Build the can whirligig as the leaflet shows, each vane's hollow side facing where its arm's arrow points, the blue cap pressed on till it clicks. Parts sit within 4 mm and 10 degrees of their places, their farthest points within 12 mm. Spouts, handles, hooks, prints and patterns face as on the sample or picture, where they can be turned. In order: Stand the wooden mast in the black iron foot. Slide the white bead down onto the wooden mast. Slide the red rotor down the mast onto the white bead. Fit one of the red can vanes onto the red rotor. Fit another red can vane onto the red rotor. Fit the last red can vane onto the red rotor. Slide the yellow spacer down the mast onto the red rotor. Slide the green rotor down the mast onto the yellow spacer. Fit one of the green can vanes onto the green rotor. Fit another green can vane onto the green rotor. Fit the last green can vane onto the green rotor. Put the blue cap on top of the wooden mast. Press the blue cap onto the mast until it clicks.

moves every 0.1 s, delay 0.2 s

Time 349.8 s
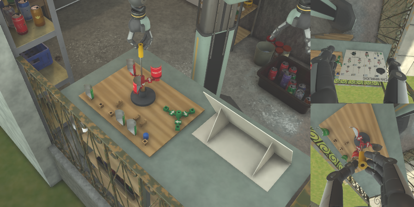C548 R485716535501600500593499537018t500482645i523514646m500518647r477513646e546614510 L640693510501600500570500428126t500576645i523426647m500426647r477426647e688602564

hold
Rr500501500
Rt500502499i500501500m500496499
R500500502500500498500
R499502502501500497500t500501499m500497499
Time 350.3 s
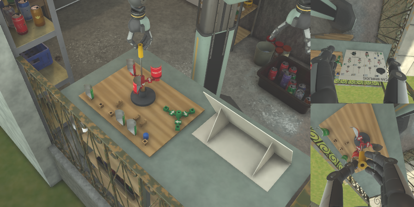C548 R484716535501600500593499537019t500481645i523515646m500518647r477513646e546614510 L640693510501600500570500428126t500576645i523426647m500426647r477426647e688602564

R498504502
R498505502500500499500t500503499m500495499
R500506502t500504499i500499500r500499500
R501506502t500505498m500495498
R502508502
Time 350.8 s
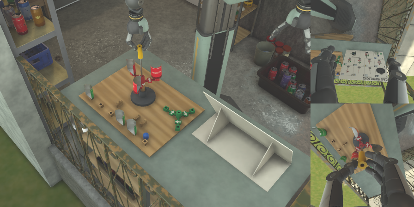C548 R484718535504600500593496537019t500481645i523515646m500517647r477514646e543614510 L639693510501600500570500428126t500576645i523426647m500426647r477426647e688602564

R501512502t500504499
R501519502m500494498
R500525501
R500527501
R501527501
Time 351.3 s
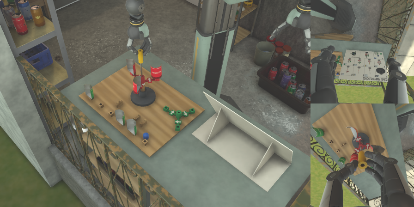C548 R484726536504600501593496537018t500482645i523515646m500518647r477513646e540618508 L640693510501600500570500428126t500576645i523426647m500426647r477426647e688602564

R501527502t500503499m500495499
R502526502
R501524501
R501522501t500502499
R501516502
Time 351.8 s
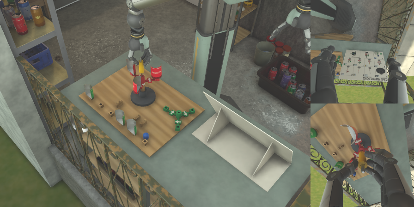C548 R484742535505600501593496537018t500482645i523515646m500518647r477513646e535627506 L640693510501600500570500428126t500576645i523426647m500426647r477426647e688602564

R501510501
R501504501m500495498
hold
Rt500503499m500495498
Rt500504499
